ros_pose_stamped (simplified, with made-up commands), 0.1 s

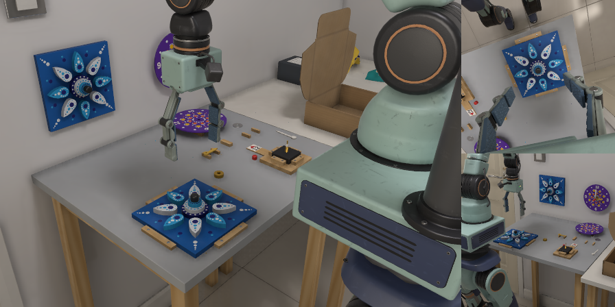R 394 86 177, 0 0 -100, -1 100 0, 100. Camera -173 578 562, 60 -64 -48, -72 -70 2
pose: {position: {x: 0.3935, y: 0.0863, z: 0.1774}, orientation: {x: -0.003, y: 1.000, z: 0.000, w: 0.002}}
gripper: {position: 0.1003}

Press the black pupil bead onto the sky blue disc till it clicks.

finished: true
